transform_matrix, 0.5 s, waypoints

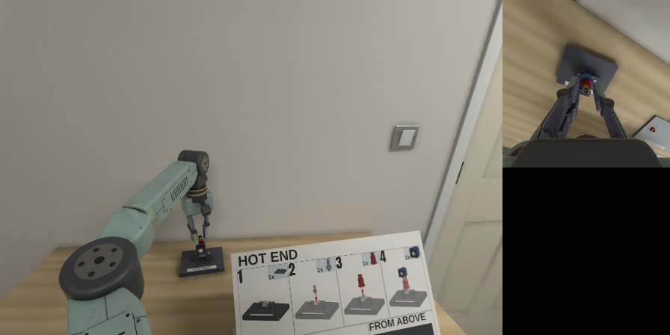R 881 72 916, 1 1 -100, 42 -91 0, 24. Base. Camera 248 -12 1372, 93 -12 -34, -13 -99 0
matrix: 0.909 0.417 0.008 0.881 0.417 -0.909 0.005 0.072 0.009 -0.002 -1.000 0.916; gripper: 0.024
base: 0.000 0.000 0.000

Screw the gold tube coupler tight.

matrix: 0.070 0.998 0.003 0.881 0.998 -0.070 0.005 0.072 0.005 0.003 -1.000 0.916
